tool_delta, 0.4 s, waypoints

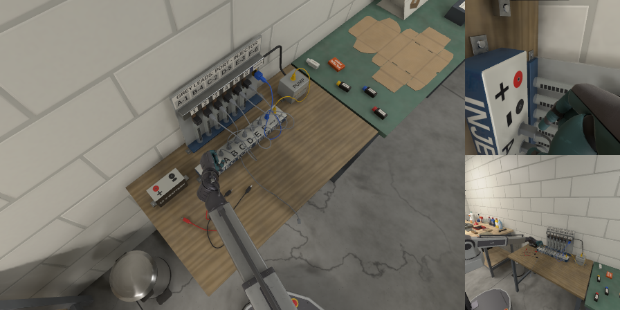R -76 1078 489, 57 60 56, -73 5 68, 8, tips 15 30 121, 15 72 123, 7 33 75, -8 30 69, -18 31 61. Base. Camera 1949, -2 90 43, 100 2 0

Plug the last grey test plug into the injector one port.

R485391476503501497504t500497500i500497500m499502508r500501505l500501508 B500500500
